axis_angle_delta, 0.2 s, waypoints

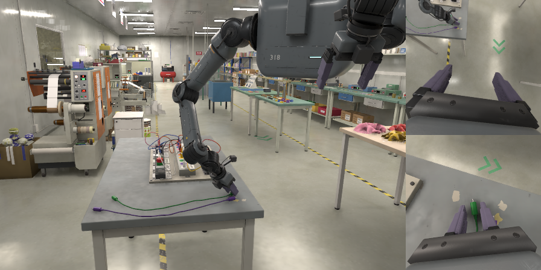R 14 -261 842, -59 18 -78, 29 96 0, 32. L 307 182 1352, -41 -28 -87, -57 82 0, 94. Base. Camera 1130 310 1408, -81 -53 -24, -55 84 1

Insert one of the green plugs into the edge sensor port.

right position: 0.0 0.0 -0.5; rotation: -0.36 -0.93 0.00 0.7
left position: 0.0 0.0 0.0
